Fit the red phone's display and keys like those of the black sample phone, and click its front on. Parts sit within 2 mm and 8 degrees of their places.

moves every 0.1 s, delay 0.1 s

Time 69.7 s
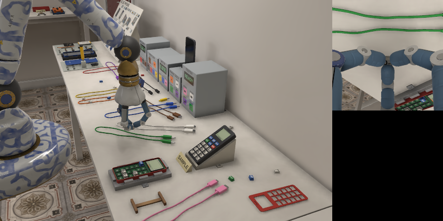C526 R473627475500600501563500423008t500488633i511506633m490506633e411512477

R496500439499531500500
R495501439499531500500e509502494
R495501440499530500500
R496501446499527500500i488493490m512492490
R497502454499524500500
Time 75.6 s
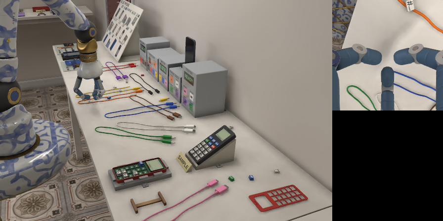C526 R432628534500600499594500535018t500483633i515509633m485508633e397511485

R490503529501484500500
R494504519501490500500
R496504511501494500500
R498503506501496500500
R499503503
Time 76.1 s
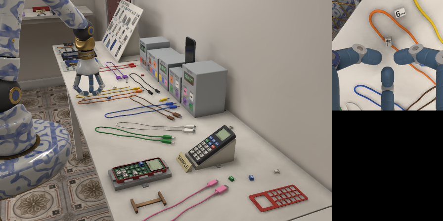C526 R427630548500600500581500559018t500483633i515509633m485508633e397515494

R500503502500499501500
hold
R500500500500500500500
hold
hold
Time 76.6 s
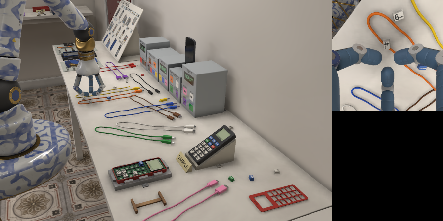C526 R427631549500600500580500560018t500483633i515509633m485508633e398515495

hold
R499503499500508500500
R498507499500516500500
R497510499500522500500
R497510499500525500500
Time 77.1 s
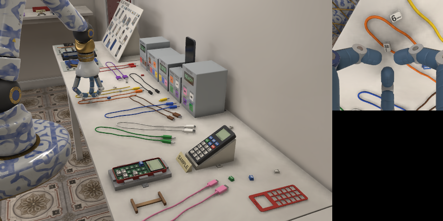C526 R427632548500600500586500551018t500483633i515509633m485508633e397516496

R497509499500522500500
R498508499500516500500
R499508499500509500500
R499507499
R500506500
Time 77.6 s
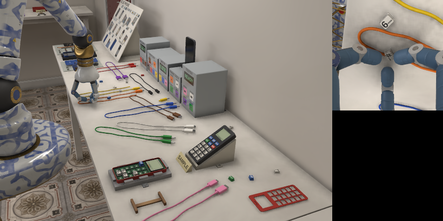C526 R425638548500600500598500520018t500483633i515509633m485508633e396517499

R500504500t500503500i497498500m503499500
Rt500505500i495497500m504498500
Rt500505500m504497500
Rt500502500i498499500m502499500
Rt500505497i492495495m508495495
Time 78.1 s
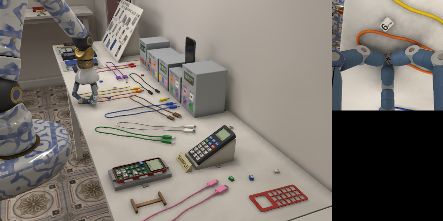C526 R425639548500600500598500520010t500487633i511507633m489507633e397518501

Rt500511492i485491488m515492488
Rt500513490i482490484m518490484
Ri483490485m517490485
Rt500512491i484490486m516491486
Rt500511492i484491487m516491487
Ri485491488m515491488
Rt500510492i486492488
R501495498500501500500t500510493m514492489
R502491494i486492489
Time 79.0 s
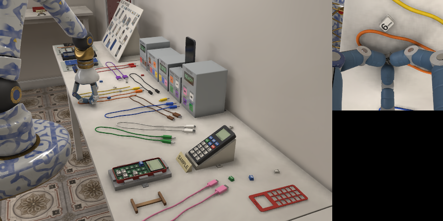C526 R425639548500600500598500520008t500488633i510506633m489506633e397518501

R505488484500503500500i487492489
R510487472500506500500t500509493m513492489
R516485459500509500500i487493490m513493490
R519485449500510500500
R520487444500511500500
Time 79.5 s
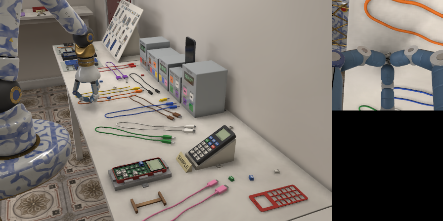C526 R429633537500600500599500512008t500488633i510506633m489506633e396513490

R521489442499512500500
R522492441499512500500
R522494441499512500500
R522496440499512499500
R522497440499512499500
